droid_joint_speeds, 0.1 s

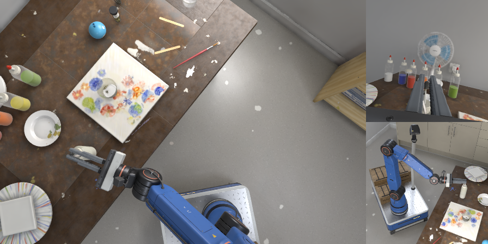R joints -42 -7 128 -27 -36 23, 723 439 207, 53 85 3, 85 -53 0, 12. Camera 657 71 1148, 11 -2 -99, -18 -98 0

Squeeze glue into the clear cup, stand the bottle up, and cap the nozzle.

[0.00, 0.00, 0.01, 0.00, -0.01, -0.01, 0.94]
